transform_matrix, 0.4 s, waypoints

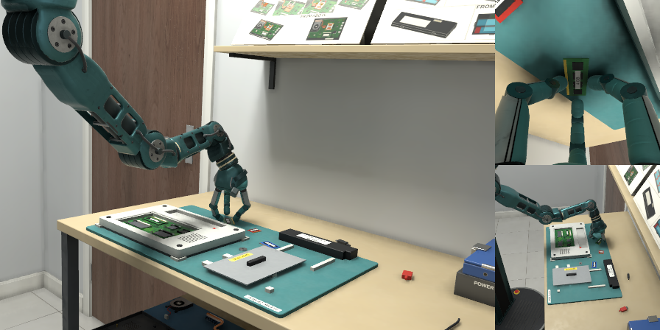R 584 279 27, 7 23 -97, -69 72 12, 32, tips 0 -24 152, 21 12 152, -21 12 153. Base. Camera 23 -966 416, 44 88 -17, 90 -43 5
matrix: -0.723 -0.687 0.074 0.584 -0.658 0.717 0.230 0.279 -0.212 0.117 -0.970 0.027; gripper: 0.032; thumb: 0.000 -0.024 0.152; index: 0.021 0.012 0.152; middle: -0.021 0.012 0.153
base: 0.000 0.000 0.000

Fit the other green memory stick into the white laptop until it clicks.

matrix: -0.723 -0.688 0.072 0.584 -0.658 0.716 0.231 0.279 -0.211 0.119 -0.970 0.025; gripper: 0.007; thumb: 0.000 -0.018 0.152; index: 0.017 0.009 0.152; middle: -0.013 0.008 0.153
